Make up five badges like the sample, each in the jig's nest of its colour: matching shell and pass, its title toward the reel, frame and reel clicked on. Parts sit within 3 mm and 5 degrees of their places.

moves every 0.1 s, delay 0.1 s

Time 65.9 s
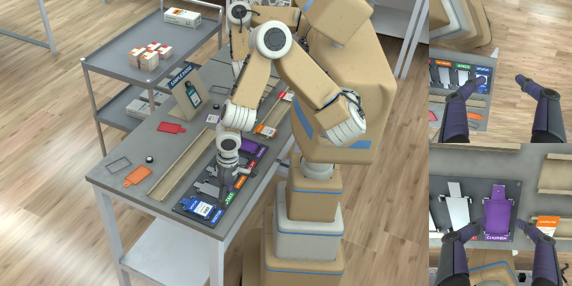C542 R528785586501600500545500589048t500467646i500532646e523679627 L508744467500600500471500404053t500535646i500465647e535633496

R470495551500494500500t500499500i500502500e516502547
R467496555500493501500i500503501e518501544
R468500556500492501500e518505536
R468502554501492501500e515507527
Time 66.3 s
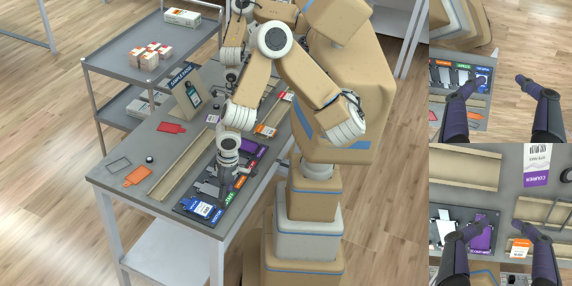C542 R515783606501600499537500593042t500470646i500529646e529679646 L508744467500600500471500404053t500535646i500465647e535633496

R470507551501493501500e510507517
R474511544501493501500
R483513528500495501500
R492514514500497501500
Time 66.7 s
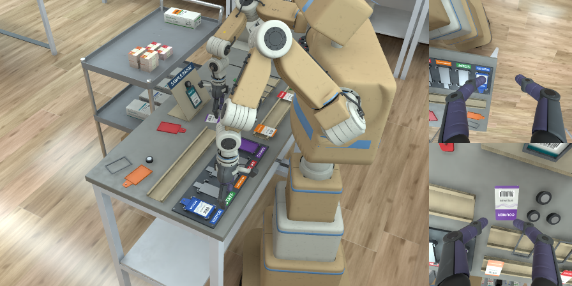C542 R502786627501600500527500596046t500469646i500531647e534682654 L508744467500600500471500404053t500535646i500465647e535633496

R498509504e499512499
hold
hold
hold
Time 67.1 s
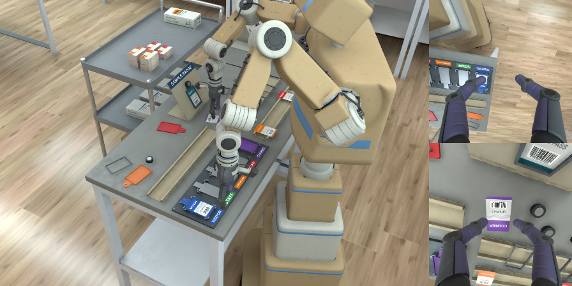C542 R500791631500600500525500597046t500469646i500531647e534686655 L508744467500600500471500404053t500535646i500465647e535633496

hold
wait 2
R501498498
hold
hold
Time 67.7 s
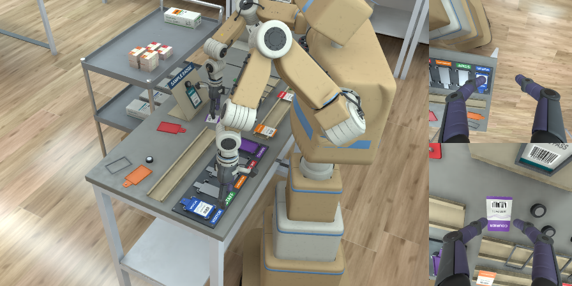C542 R500791630500600500525500597046t500469646i500531647e534686655 L508744467500600500471500404053t500535646i500465647e535633496

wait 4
R501505499
R501511498501499500500
R501515498
R501513498
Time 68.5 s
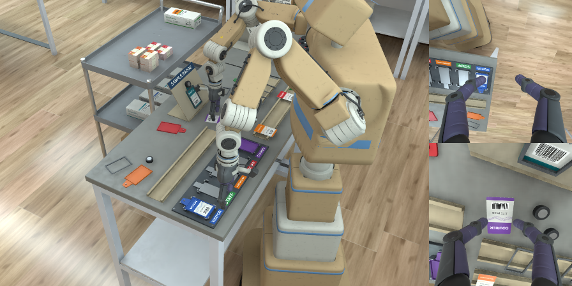C542 R499795630500600500524500597046t500469646i500531647e533688653 L508744467500600500471500404053t500535646i500465647e535633496

R502507498
hold
hold
Rt500504500i500495500
hold
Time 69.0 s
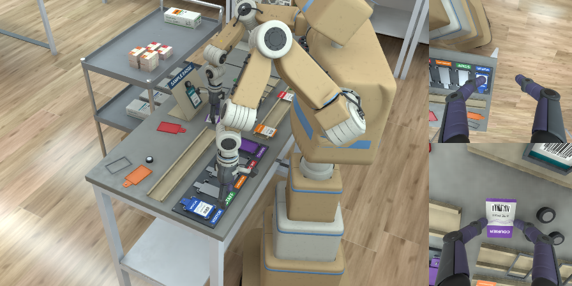C542 R499797629500600501524499597046t500469646i500532646e533690652 L508744467500600500471500404053t500535646i500465647e535633496

Rt500504500
Rt500504500i500495500
R501500500t500504500i500495500
Rt500504500i500495500
Rt500503500i500495500
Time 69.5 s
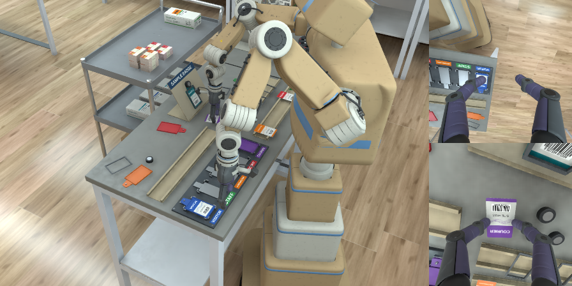C542 R500797629500600501524499597037t500474646i500528646e533690652 L508744467500600500471500404053t500535646i500465647e535633496

Rt500501500i500499500
Rt500503499i500495499
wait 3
R501497499
R501493499
R501486500
R502481500
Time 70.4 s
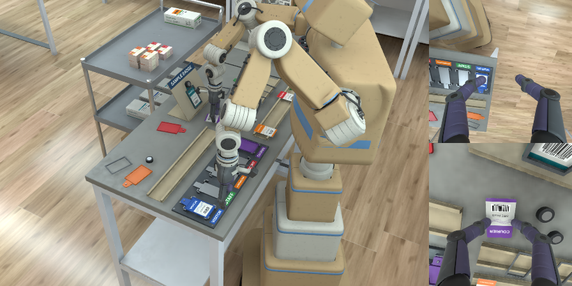C542 R499795629500600501524499597035t500475646i500527647e533689652 L508744467500600500471500404053t500535646i500465647e535633496

R502481499
R501484499
R501490499
hold
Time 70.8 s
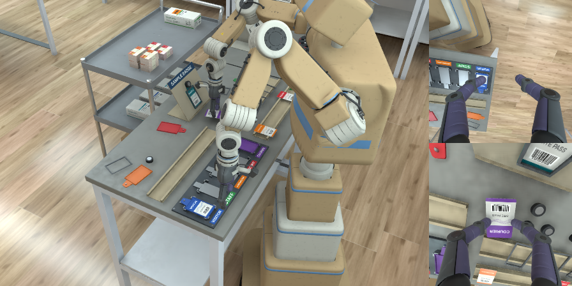C542 R500789629500600500524500597035t500475646i500527647e534685654 L508744467500600500471500404053t500535646i500465647e535633496

hold
hold
R503497497500505500500
R504496494500511499500
R507495491500519499500
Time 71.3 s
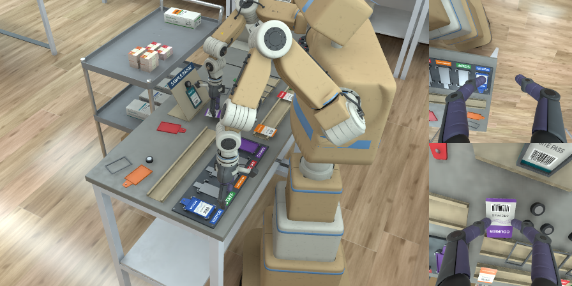C542 R500788629500600500526500597035t500475646i500527647e534684654 L508744467500600500471500404053t500535646i500465647e535633496

R509494488500525499500
R510493485499529499500
R511493484499532499500
R511493484500533499500
